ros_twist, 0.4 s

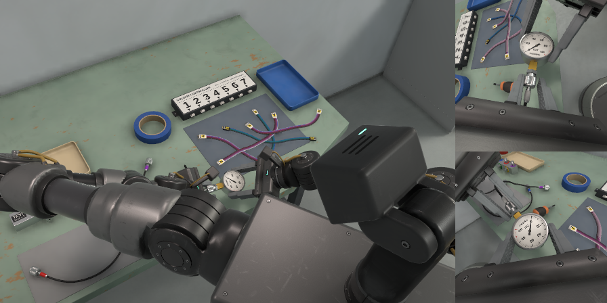R 438 316 98, -17 82 -55, 94 31 16, 62. L 385 368 98, 67 -17 -72, -62 -65 -43, 26. Camera -242 99 1124, 58 21 -78, 41 -91 6

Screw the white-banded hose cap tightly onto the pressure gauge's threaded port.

right_twist: {linear: {x: 0.000, y: 0.000, z: 0.000}, angular: {x: 0.00, y: 0.00, z: 0.00}}
right_gripper: {position: 0.052}
left_twist: {linear: {x: 0.000, y: -0.002, z: 0.000}, angular: {x: -0.23, y: 0.21, z: 0.01}}
left_gripper: {position: 0.031}
